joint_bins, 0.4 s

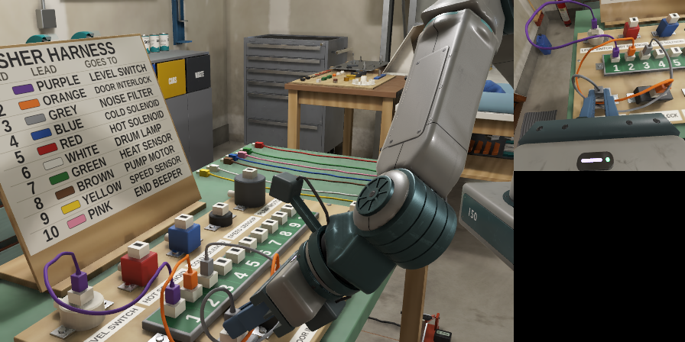R joints -34 54 18 76 107 -65 118, 640 347 79, 62 -40 -68, -53 -85 1, 15. Torso joints 525. Base. Camera 672 871 417, -9 -95 -30, -100 9 0

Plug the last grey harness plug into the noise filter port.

128 128 128 129 127 128 129 69 128 128 128 128
